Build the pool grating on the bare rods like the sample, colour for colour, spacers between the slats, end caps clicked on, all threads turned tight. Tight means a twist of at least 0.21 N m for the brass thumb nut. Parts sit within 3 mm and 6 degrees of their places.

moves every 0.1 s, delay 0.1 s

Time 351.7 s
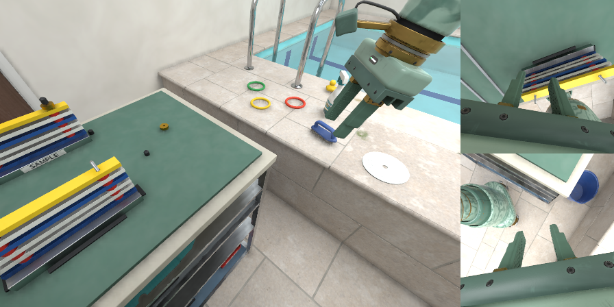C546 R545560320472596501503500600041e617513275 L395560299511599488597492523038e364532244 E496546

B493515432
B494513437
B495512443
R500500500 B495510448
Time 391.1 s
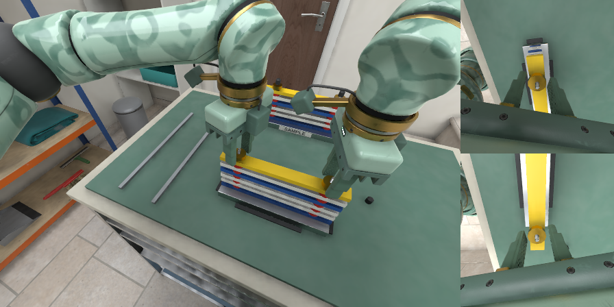C546 R541574298500600500510500600035e607509269 L502575315500600500560500580035e430529311 E508546

R500499499500448500500 L500500500500448500500
R500499499500448500500 L501500499500448500500
R500500500500455499481e498495499 L500500499500454500481
R500500500500491499500 L500499499500491500500
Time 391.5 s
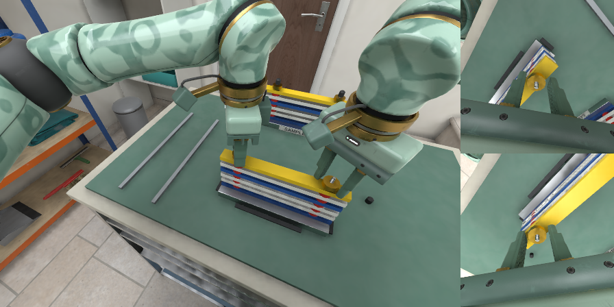C546 R541574298499600500435500576035e607508269 L502575315500600500486500599035e431533312 E508546

R499499500500531500500 L500500500500532500500
R500499499500550501500 L500500500500550500500
R500499500501553501500 L500500500500553500500
R500499500501553501500 L500500500501553500500e499493499
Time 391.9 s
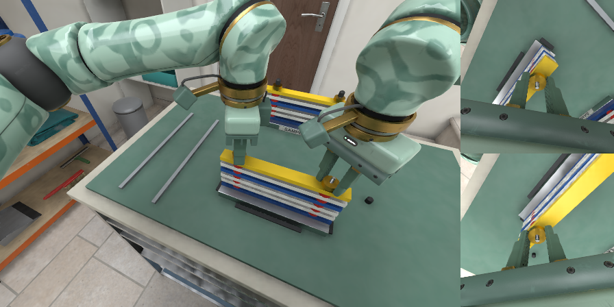C546 R541574298500600500466500594025e607509270 L502575315500600500521500598025e431530311 E508546

R500499500501553501500 L500500500501553501500
R500499500501553501500e499500500 L500500500501553501500
R500499500501553501500 L499500499500553500500
R500499500501553501500 L499500499500553500500
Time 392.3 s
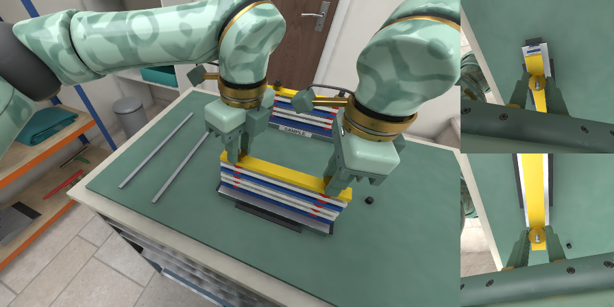C546 R541574298500600500544500590025e607509270 L502575315500600500585500553025e430526311 E508546

R500499500501553501500 L499500499501553501500
R500499500500553501500 L499500499501552501500
R500499500500553500500 L499500499500553501500
R500499500500553500500 L499500499500553501500
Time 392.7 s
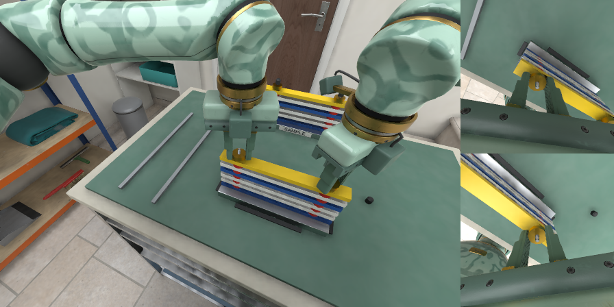C546 R541574298500600500595500531025e608511271 L502575315501600500597499476025e429522310 E508546

R500499500501553501500e500501500 L499500499500553501500
R500499500501552501500 L499500499500552501500
R500499500500552501500 L499500499501552501500
R500499500500553501500 L499500499501553501500
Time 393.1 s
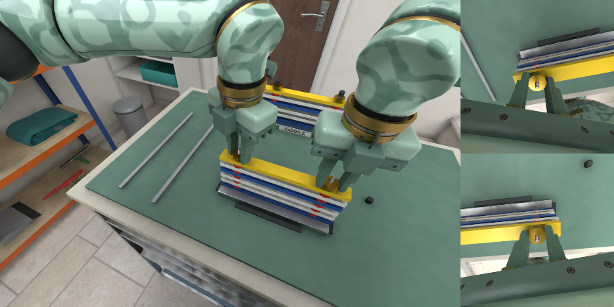C546 R541574298500600500588500453025e608512271 L502575315501600499550499414025e429518309 E508546

R500499500501553501500 L499500499501553501500
R500499500501553500500 L499500499501553501500
R500499500501553501500 L499500500501553501500
R500499500501553501500e501502500 L499500500501552501500
